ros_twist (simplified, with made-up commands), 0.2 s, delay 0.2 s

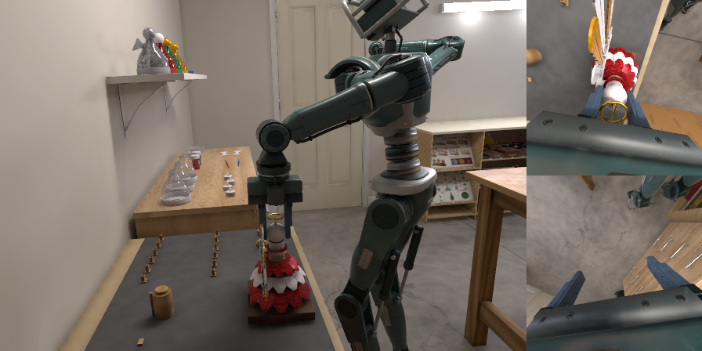R 248 -397 1186, 0 0 -100, 0 100 0, 110. L 5 666 983, 1 0 -100, -74 -67 -1, 39. Base. Camera -447 1228 1306, 63 -73 -26, -77 -64 -5

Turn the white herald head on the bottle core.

right_twist: {linear: {x: 0.000, y: 0.000, z: 0.000}, angular: {x: 0.00, y: 0.00, z: 0.00}}
right_gripper: {position: 0.110}
left_twist: {linear: {x: 0.000, y: 0.001, z: 0.012}, angular: {x: 0.00, y: 0.00, z: 0.00}}
left_gripper: {position: 0.032}
cmd_vel: {linear: {x: 0.000, y: 0.000}, angular: {z: 0.00}}
